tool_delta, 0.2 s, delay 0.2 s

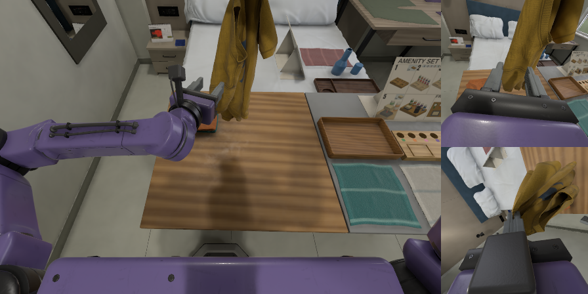R 63 143 481, 16 72 68, -23 70 -68, 3. L -27 323 393, 32 21 92, 94 0 -33, 47. Base. Head 0 57. Camera 757, 0 84 54, 100 0 0

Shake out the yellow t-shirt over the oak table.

R506501497501516523501 L501516497512500498497 B500500500 E500500
